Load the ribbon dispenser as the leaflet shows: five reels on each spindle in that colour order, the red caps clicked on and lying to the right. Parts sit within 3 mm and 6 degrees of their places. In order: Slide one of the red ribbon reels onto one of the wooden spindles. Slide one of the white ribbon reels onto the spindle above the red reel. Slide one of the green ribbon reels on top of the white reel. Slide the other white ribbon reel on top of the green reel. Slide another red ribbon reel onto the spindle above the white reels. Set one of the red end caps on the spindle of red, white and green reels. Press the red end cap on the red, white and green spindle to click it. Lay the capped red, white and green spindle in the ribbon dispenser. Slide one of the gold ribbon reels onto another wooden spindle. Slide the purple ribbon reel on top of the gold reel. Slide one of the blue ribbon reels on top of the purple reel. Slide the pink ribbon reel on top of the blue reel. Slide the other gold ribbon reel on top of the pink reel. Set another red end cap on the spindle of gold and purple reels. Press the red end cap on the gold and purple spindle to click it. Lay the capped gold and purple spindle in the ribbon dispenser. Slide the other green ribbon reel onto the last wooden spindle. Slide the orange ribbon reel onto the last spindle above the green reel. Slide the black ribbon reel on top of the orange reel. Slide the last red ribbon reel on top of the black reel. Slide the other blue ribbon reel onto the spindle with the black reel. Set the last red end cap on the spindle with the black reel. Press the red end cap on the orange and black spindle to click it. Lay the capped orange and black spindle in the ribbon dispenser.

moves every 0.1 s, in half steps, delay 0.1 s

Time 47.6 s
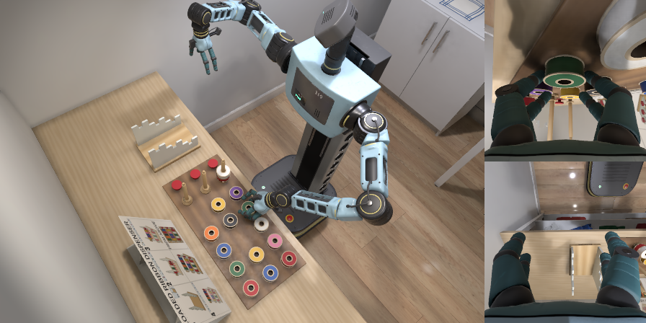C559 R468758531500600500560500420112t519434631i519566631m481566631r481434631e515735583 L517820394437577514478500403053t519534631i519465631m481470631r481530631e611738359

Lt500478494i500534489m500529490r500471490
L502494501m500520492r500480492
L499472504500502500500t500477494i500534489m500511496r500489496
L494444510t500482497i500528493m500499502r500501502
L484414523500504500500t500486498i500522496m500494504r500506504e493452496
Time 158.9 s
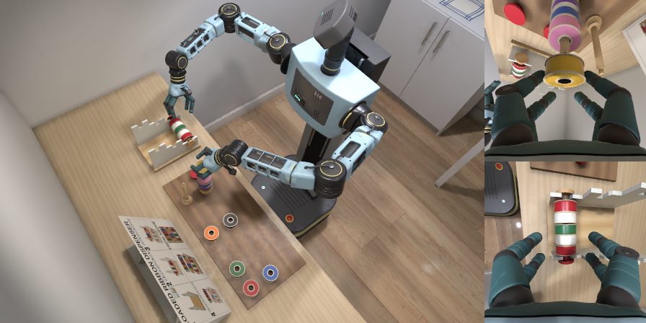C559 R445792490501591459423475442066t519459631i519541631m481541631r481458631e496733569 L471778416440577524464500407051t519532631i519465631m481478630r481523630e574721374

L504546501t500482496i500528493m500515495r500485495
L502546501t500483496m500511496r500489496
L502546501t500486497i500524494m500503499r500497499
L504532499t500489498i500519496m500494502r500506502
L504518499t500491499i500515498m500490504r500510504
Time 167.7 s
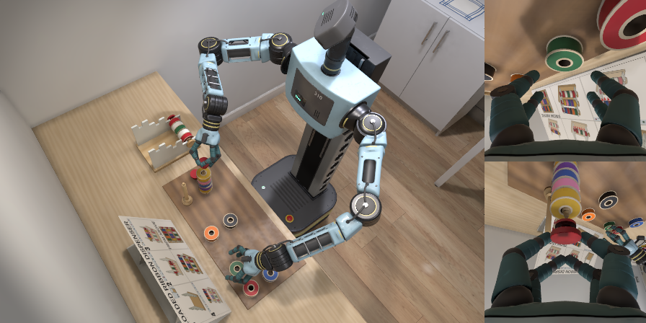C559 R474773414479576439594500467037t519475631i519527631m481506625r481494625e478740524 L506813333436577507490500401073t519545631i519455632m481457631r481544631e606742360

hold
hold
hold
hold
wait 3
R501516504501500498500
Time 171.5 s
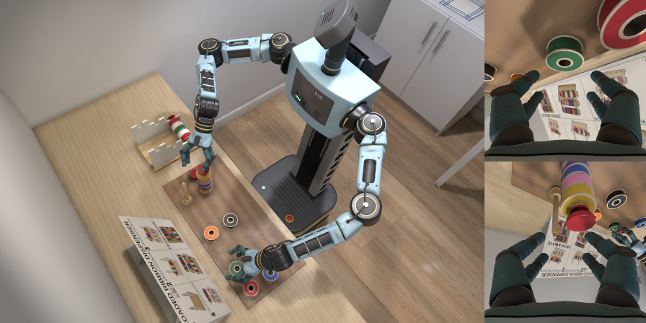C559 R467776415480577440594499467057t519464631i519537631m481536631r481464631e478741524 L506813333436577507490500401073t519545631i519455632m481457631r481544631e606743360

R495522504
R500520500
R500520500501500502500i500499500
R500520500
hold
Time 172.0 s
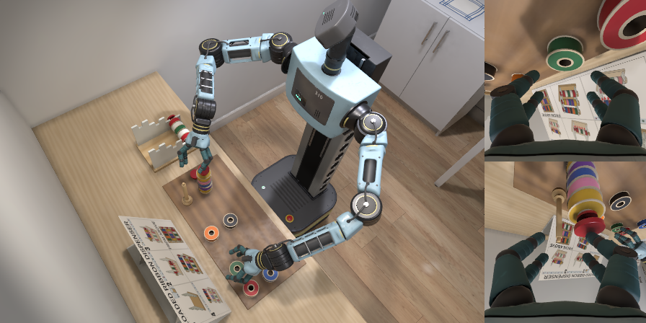C559 R465779415480577439594498467058t519464631i519537631m481536631r481464631e478743525 L506812333436576506490500401073t519545631i519455632m481457631r481544631e606742360

hold
Ri500497501
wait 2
R499518502i500496501
hold
R499520502i500496502
R499522502i500495502
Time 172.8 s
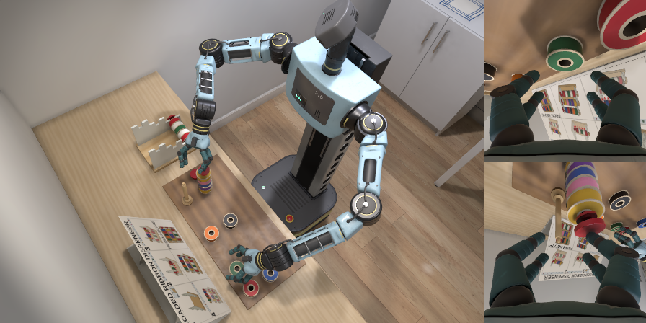C559 R465779415481577439594497466058t519464631i519537630m481536631r481464631e478743525 L506812333436576506490500401073t519545631i519455632m481457631r481544631e605743360

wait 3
R496524501i500495502
hold
R496526501
R498528501
Ri500494501
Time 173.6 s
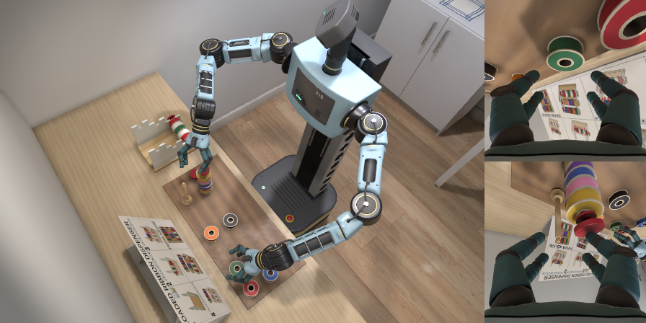C559 R465779415481576438594496466058t519464631i519537631m481536631r481464631e479743525 L506812333436576506490500401073t519545631i519455632m481457631r481544631e605743360

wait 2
R495526504
hold
R493524504
Ri500494501
R495522505
R495522505i500492501
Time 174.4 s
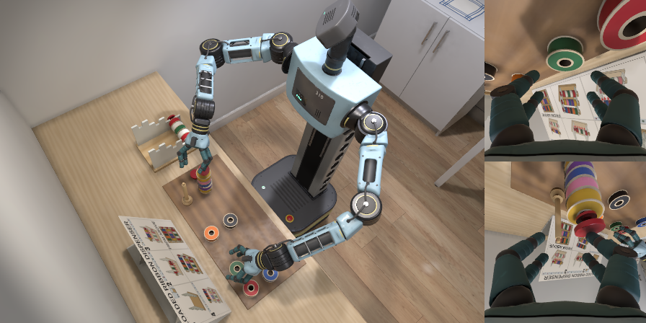C559 R465779415482577438594496467058t519464631i519538631m481536631r481464631e479743525 L506812333436576506490500401073t519545631i519455632m481457631r481544631e605743360

hold
hold
Ri500491501
R497522503
Ri500490501
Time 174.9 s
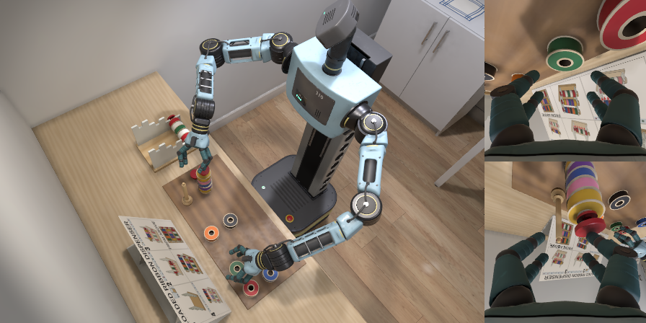C559 R465779415481577438594496466058t519464631i519538631m481536631r481464631e479743526 L506812333436576506490500401073t519545631i519455632m481457631r481544631e605743360

hold
Ri500489501
R495520504
hold
R493520504
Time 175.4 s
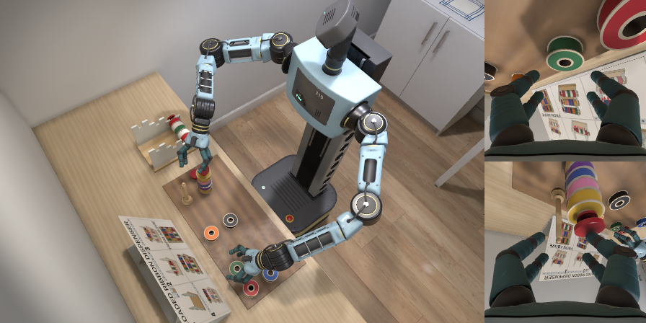C559 R465779416481577438594496467057t519464631i519537632m481536631r481464631e479743526 L506812333436576506490500401073t519545631i519455632m481457631r481544631e605743360

R493520504i500489500
hold
hold
hold
hold
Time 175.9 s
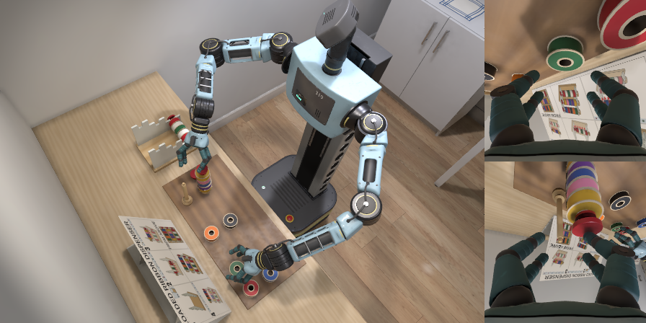C559 R464779416481577439594496467054t519464631i519534631m481536631r481464631e479743526 L506812333436576506490500401073t519545631i519455632m481457631r481544631e605743360

Ri500493500
hold
Ri500494501
Ri500496501
hold
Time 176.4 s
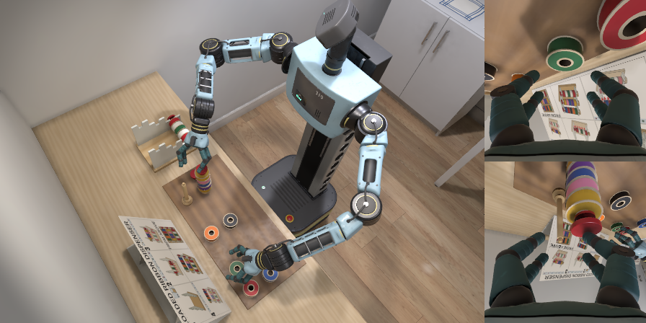C559 R464779416481577439594497467053t519464631i519533631m481536631r481464631e478743526 L506812333436576506490500401073t519545631i519455632m481457631r481544631e605743360

Ri500497501
hold
Ri500497501
hold
Ri500496501
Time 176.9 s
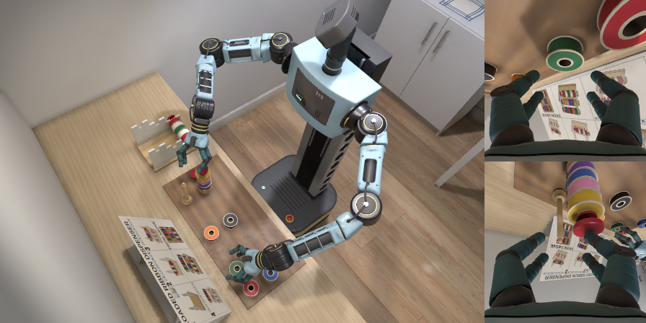C559 R464779416481577439594497467056t519464631i519535631m481536631r481464631e478743526 L506812333436576506490500401073t519545631i519455632m481457631r481544631e605743360

hold
hold
hold
R498514501t500489500i500509502m500511500r500489500
R500510500i500511501
R500506500t500491500i500512501
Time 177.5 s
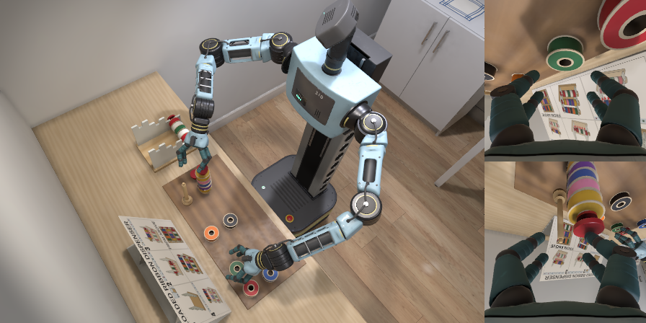C559 R464779416481577439594497467058t519462631i519536631m481537631r481463631e478743526 L506812333436576506490500401073t519545631i519455632m481457631r481544631e605743360

R504498499i500508501m500505500r500495500
R513482501i500505500e497486497
R523468502499500504500
R534468509497500505500i500500499
R540484516495500504500i500498499
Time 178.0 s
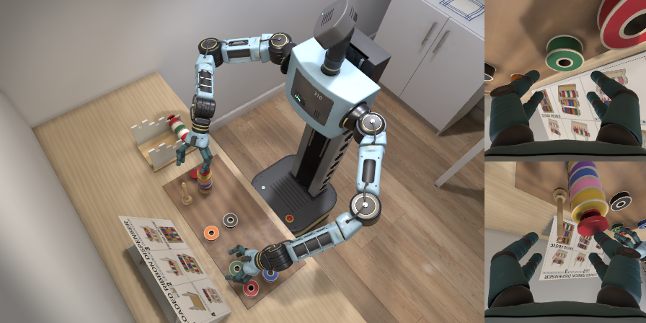C559 R465777416480577440594498466081t519453631i519550632m481547631r481453631e478741526 L506813333436577507490500401073t519545631i519455632m481457631r481544631e606743360

R534504519491502505500i500497499
R529520521485502506500
R528538527478504510500
R530552533472506512500
R530554533472506512500
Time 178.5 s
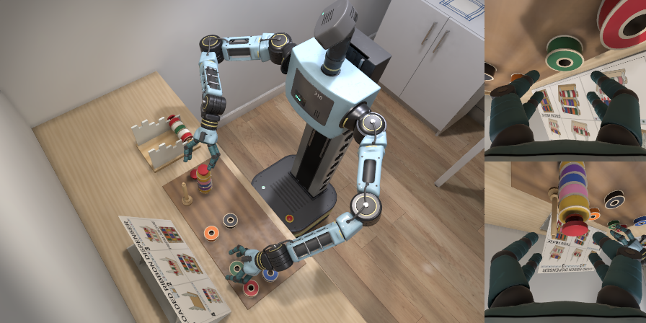C559 R472778419476571434594500465078t519453631i519547631m481547631r481453631e479743532 L506813333436577507490500401073t519545631i519455632m481457631r481544631e606743360

R529550529475504509500
R525552524475504509500
R523558523472504512500
R519558517470504512500
R515554510472504512500
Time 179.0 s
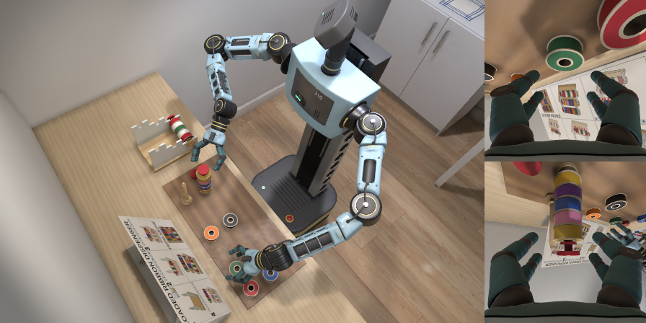C559 R477788424468555423592500461078t519453631i519547631m481547631r481453631e484752542 L506813333436577507490500401073t519545631i519455632m481457631r481544631e606743360

R506556490472506512500
R496562470472506512500
R488558456474506511500
R483546453480504510500
R486526466
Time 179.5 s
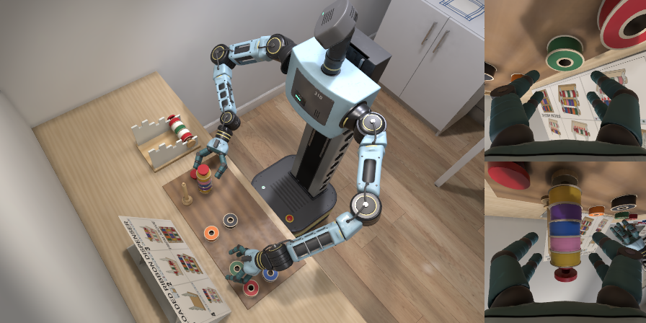C559 R477800421461537415591500458078t519453631i519547631m481547631r481453631e491765542 L506813333436577506490500401073t519545631i519455632m481457631r481544631e606743360

R493512483493502504500
hold
hold
hold
hold
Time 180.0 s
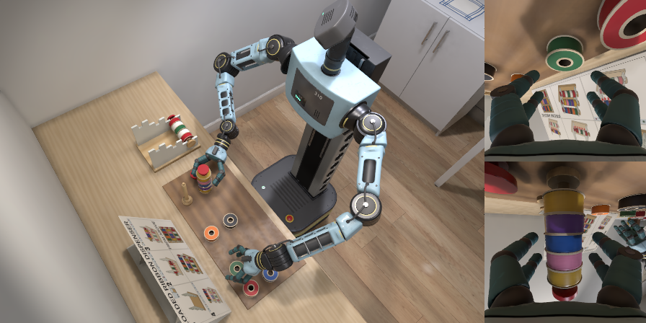C559 R475803417459530414590500457078t519453631i519547631m481547631r481453631e494771539 L506813333436577506490500401073t519545631i519455632m481457631r481544631e606743360

hold
Rt500512500i500487500m500488500r500512500
hold
Rt500512500i500487500m500488500r500512500
Rt500511500i500489500m500488500r500512500
Rt500506499i500492499m500492499r500508499
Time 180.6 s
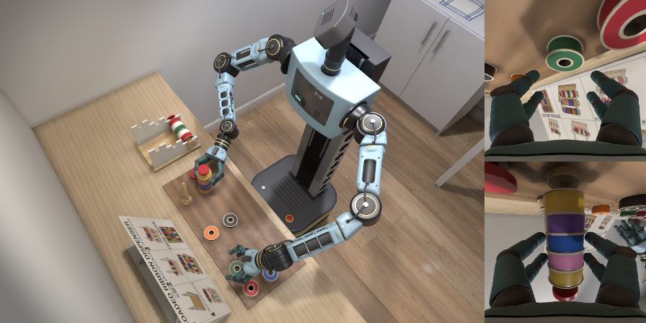C559 R475803416459530414590500457054t519465631i519535631m481536631r481464631e494771539 L506813333436577507490500401073t519545631i519455632m481457631r481544631e606743360

Rt500513497i500480496m500481496r500519496
Rt500520495i500468491m500469491r500530491
Rt500521494i500466489m500467489r500532489
R498484507501502496500i500466489m500468490
R490460515500506492500r500531490
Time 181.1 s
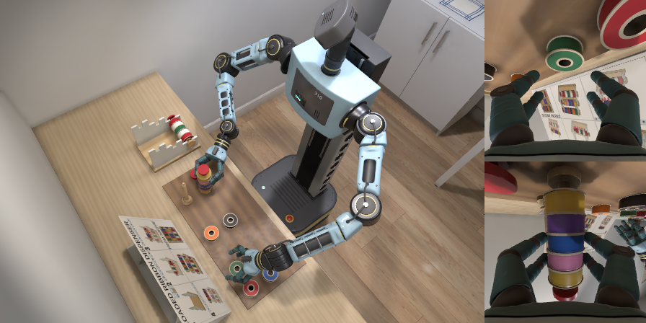C559 R475803416459530414590500457049t519468631i519533631m481533631r481467631e494771539 L506813333436577507490500401073t519545631i519455632m481457631r481544631e606743360

R476434534500512485500t500519495
R461418554499516482500
R454422565498516478500e477426552
R455438562498516478500e484434548
R461458553499520473500
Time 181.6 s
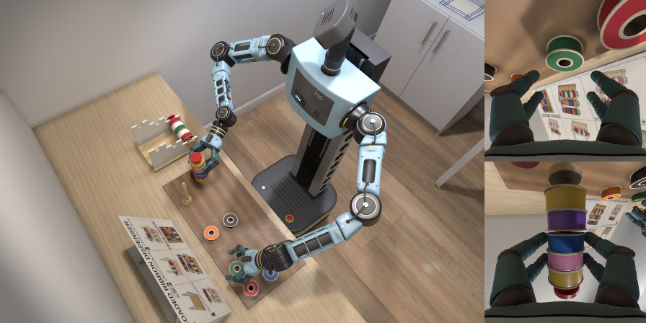C559 R469791425455535418585490449049t519469630i519533631m481533631r481468631e490762545 L506813333436577507490500401073t519545631i519455632m481457631r481544631e606743360

R468470542500528465500
R471476539500536454500
R472478541500540448500
R469480544499542444500
R464480549498544442500
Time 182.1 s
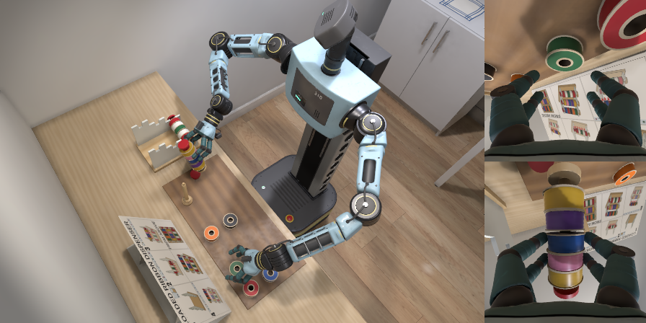C559 R462785434450549428566467432049t519469630i519533631m481533631r481468631e488754550 L506813333436577507490500401073t519545631i519455632m481457631r481544631e606743360

R461482553498544442500
R457482556499544444500
R459484553499538451500
R465486547499532461500
R467490545499528465500
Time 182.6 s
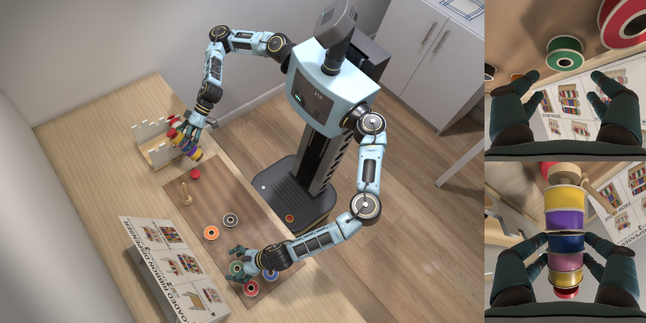C559 R453783445454567442526448419049t519469630i519533631m481533631r481468631e488748553 L506813333436577507490500401073t519545631i519455632m481457631r481544631e606743360

R465490545500530463500
R460492551500534454500
R457492554498540449500
R458494551499542444500
R460494549499544444500
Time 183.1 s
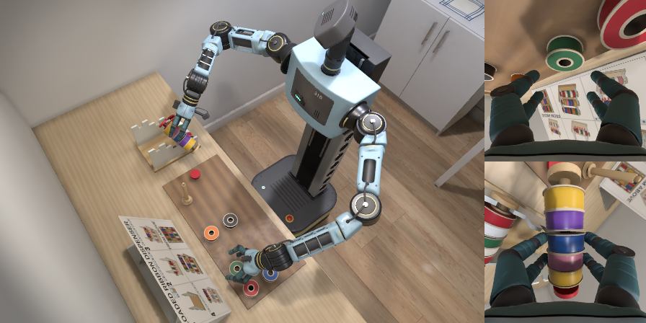C559 R446781455464580451489445417049t519469630i519533631m481533631r481468631e488744555 L506813333436577506490500401073t519545631i519455632m481457631r481544631e606743360

R462496544499544444500
R466500541499544444500
R468502536498540449500
R468504536498532457500
R461516540500528465500
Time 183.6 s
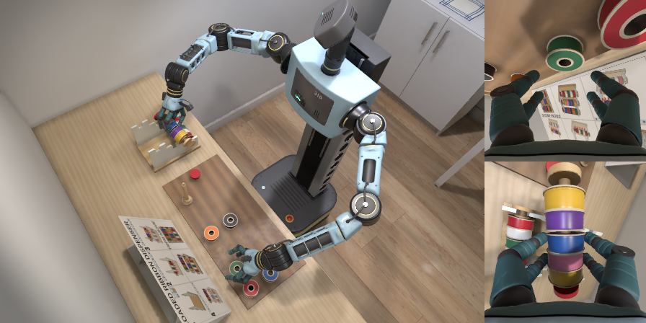C559 R438782464484590458445457428049t519469630i519533631m481533631r481468631e486744552 L506813333436577506490500401073t519545631i519455632m481457631r481544631e606743360

R447534550500526469500
R444550547500524471500
R455560531501522473500
R471552514500516479500
R487532504
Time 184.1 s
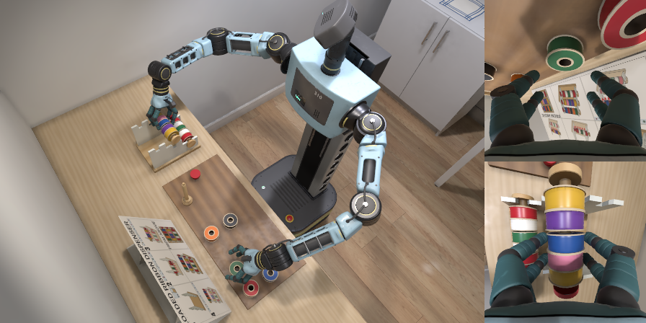C559 R428790472498591460425472440049t519469630i519533631m481533631r481468631e485746548 L506813333436577506490500401073t519545631i519455632m481457631r481544631e606742360

hold
hold
hold
hold
hold
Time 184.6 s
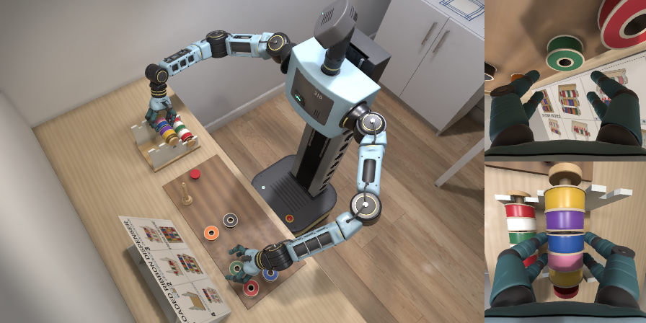C559 R427793472500592460423474441049t519469630i519533631m481533631r481468631e484748546 L506813333436577506490500401073t519545631i519455632m481457631r481544631e606742360

hold
hold
hold
R504496501
hold
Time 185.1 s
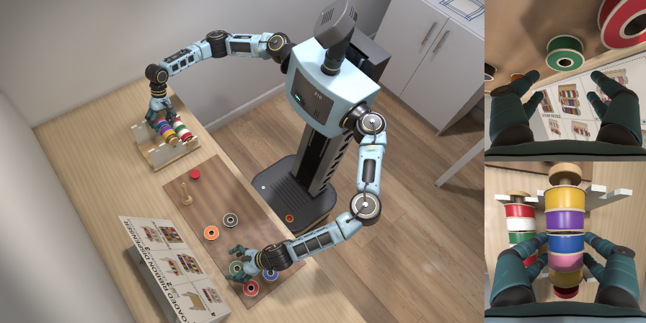C559 R427793472500592460423474441049t519469630i519533631m481533631r481468631e484748546 L506813333436577506490500401073t519545631i519455632m481457631r481544631e606743360

hold
hold
hold
hold
hold
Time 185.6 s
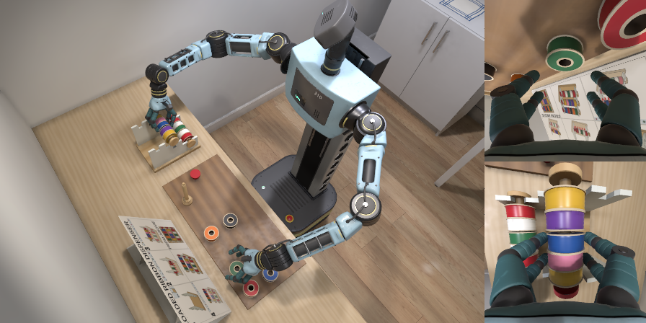C559 R427793472500592460423474441049t519469630i519533631m481533631r481468631e484748546 L506813333436577506490500401073t519545631i519455632m481457631r481544631e606743360

R502502501
R502506501500502500500
R502510501
R502512501501502502500
R502512501
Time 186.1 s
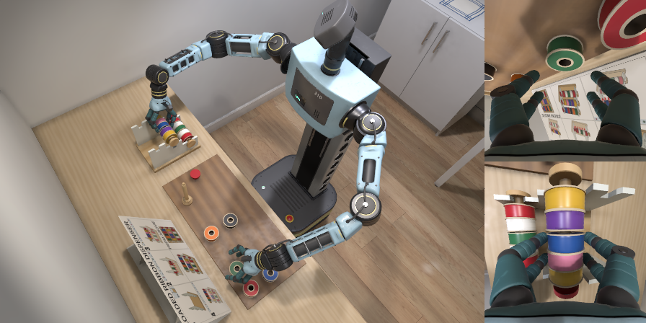C559 R427794472500592460423474442049t519469630i519533631m481533631r481468631e484748546 L506813333436577506490500401073t519545631i519455632m481457631r481544631e606743360

R505512503
R505512503
R502512501
R502512501
R502512499
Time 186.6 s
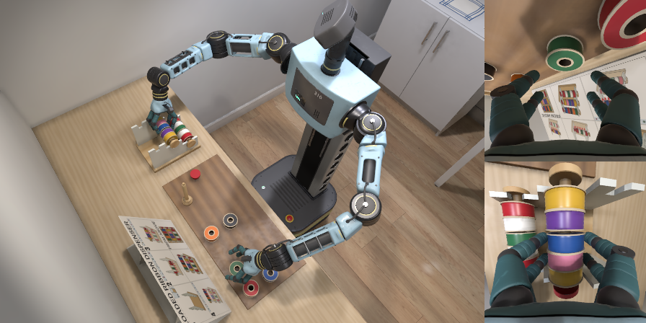C559 R428797472499592460423474442049t519469630i519533631m481533631r481468631e485749547 L506813333436577506490500401073t519545631i519455632m481457631r481544631e606743360

R502512501e496498495
R502512501
R502510501
R502512501500500500500
R502512501
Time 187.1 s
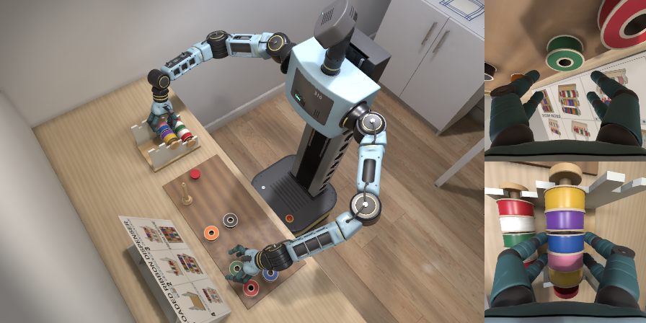C559 R428800472499592460423474442049t519469630i519533631m481533631r481468631e485749546 L506813333436577506490500401073t519545631i519455632m481457631r481544631e606742360

R502512501
R501512502
R501512502
R501512502
R502512501
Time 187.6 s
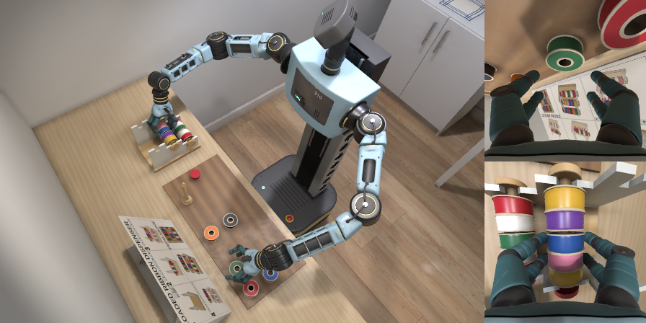C559 R427803472499592460423474442049t519469630i519533631m481533631r481468631e485750546 L506813333436577506490500401073t519545631i519455632m481457631r481544631e606742360

Rt500518496i500466488
R504504499
hold
hold
hold
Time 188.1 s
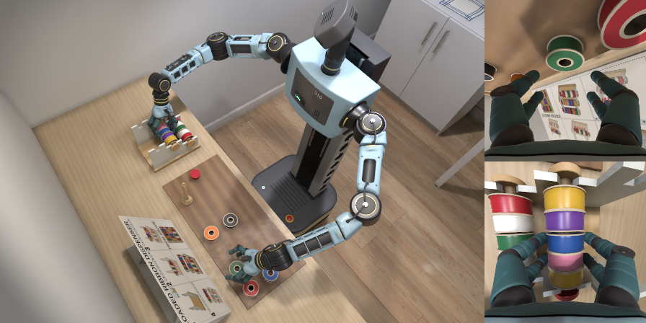C559 R427805472499592460423474442049t519468630i519533631m481533631r481468631e485750546 L506813333436577506490500401073t519545631i519455632m481457631r481544631e606742360

Rt500510498i500481495m500482496r500518496 L502516501
Rt500501500i500498500m500498500r500502500 L502532501
Rt500498500i500502500m500502500r500498500 L502540501
R502494501t500497500i500504500m500504500r500496500 L502538501
R504480507t500493500i500507500m500507500r500493500 L502526501
R508464512t500492500i500507500m500507500r500492500
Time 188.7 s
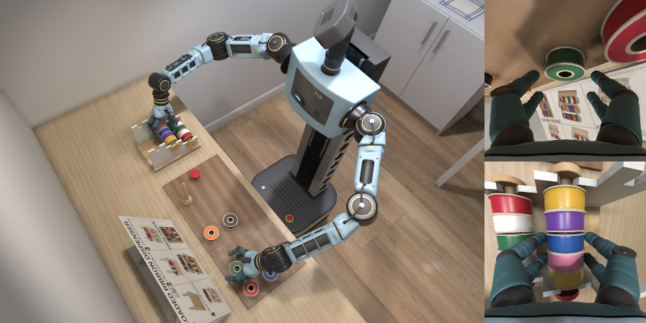C559 R428805472499592460423474442054t519465630i519536631m481536631r481465631e485750546 L506818333436577507490500401073t519545631i519455632m481457631r481544631e604746361

R509448516t500494500i500504500m500505500r500495500
R510436520t500498500m500502500
R510424522 L502498501
R511418524
R510426522
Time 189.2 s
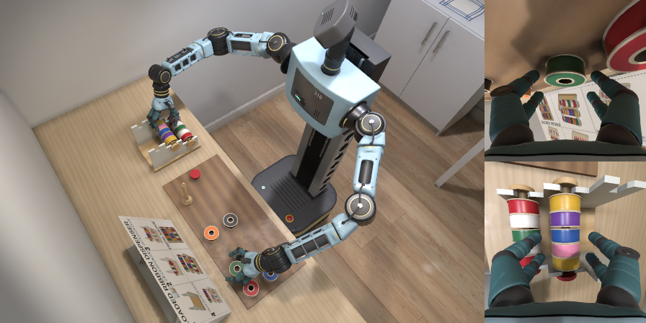C559 R429795475499592460423474442066t519459631i519541631m481541631r481459631e486747550 L506820333436577507490500401073t519545631i519455632m481457631r481544631e604747362

R507440519
R505462511
hold
hold
R502498501
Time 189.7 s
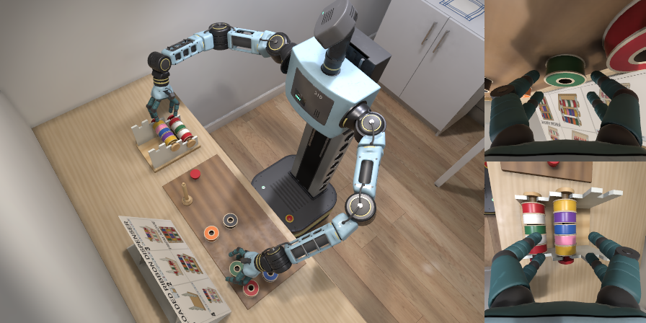C559 R430784478499592460423474442066t519459631i519541631m481541631r481459631e486743553 L506820333436577506490500401073t519545631i519455632m481457631r481544631e604747362

hold
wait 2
Lt500494500i500504499m500506500r500494500
Lt500488500i500510499m500512500r500488500
Li500511500m500512500
Lt500488500i500512500m500511500r500488500
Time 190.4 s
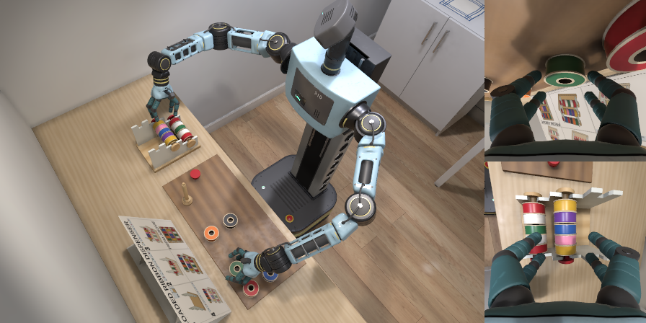C559 R430783479499592460423474442066t519459631i519541631m481541631r481459631e486743553 L506820333436577506490500401061t519537631i519460631m481463631r481537631e604747362

Lt500495500i500506500m500505500r500495500
Lt500499500i500501500m500501500r500498500
Lt500492498i500514498m500511498r500489498
Lt500483496i500527494m500523493r500477493
L501494502t500477493i500536489m500532488r500469488
L498472507500502500500m500524490r500476490
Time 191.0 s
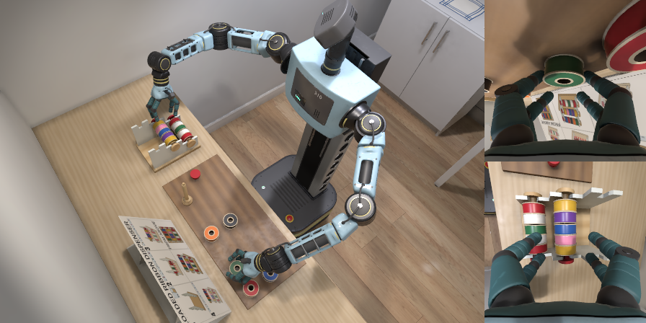C559 R430783479499592460423474442066t519459631i519541631m481541631r481459631e486743553 L506820333436577506490500401050t519532631i519465631m481477630r481523630e604747362

L490448517500506500500i500533490m500511496r500488496
L475424538500508500500t500484497i500526494m500497503r500503503
R502498501 L458412557500510500500t500488498i500520496m500492504r500508504
L444412576500512500500t500491499i500516497m500490504r500511504e474450497
L437418588500514500500t500493500i500513498m500489504r500512504
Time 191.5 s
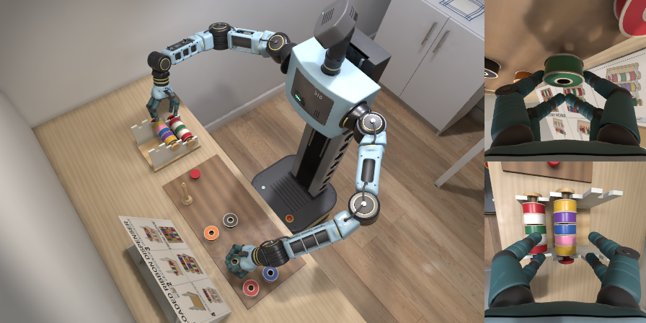C559 R430783479499592460423474442066t519459631i519541631m481541631r481459631e486743553 L502810338436577509486500401049t519531631i519465631m481492626r481508626e604741360

L433426594500514500500t500494500i500511499m500490503r500510503
L433434594500514500500i500510499m500492502r500507502
L441446585500512500500t500492498i500512498m500497500r500502500
L451456572t500490498i500515497m500502499r500497499
L460466559500506500500t500488498i500519497m500507498r500493498
